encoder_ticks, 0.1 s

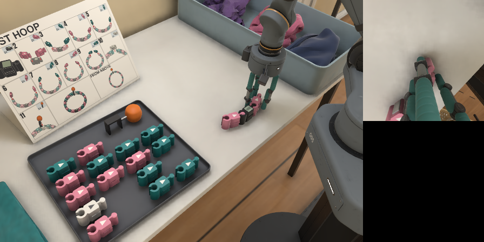R joints 107 -65 35 139 4 7 15, 204 -317 26, 1 1 -100, -90 -43 -1, 45. Torso joints 737. Base. Camera 493 463 766, -4 -68 -73, -100 3 3
3266,1308,2446,3627,2094,2131,2214,45,737,0,0,2048

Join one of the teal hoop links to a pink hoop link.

3259,1317,2424,3633,2078,2150,2219,45,737,0,0,2048
